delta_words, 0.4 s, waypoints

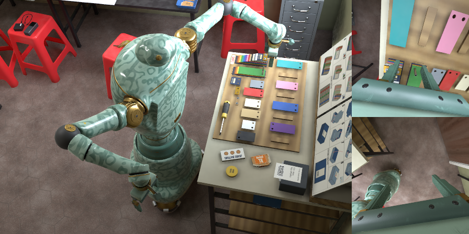R -254 1473 652, 0 100 0, -52 0 -86, 110. L 362 1614 1471, -1 100 0, -25 -1 -97, 56. Base. Camera 1701, -8 82 57, 100 9 0

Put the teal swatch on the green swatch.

R right 0 L right 101 down 25 away 19 tipaway 0 B500500500
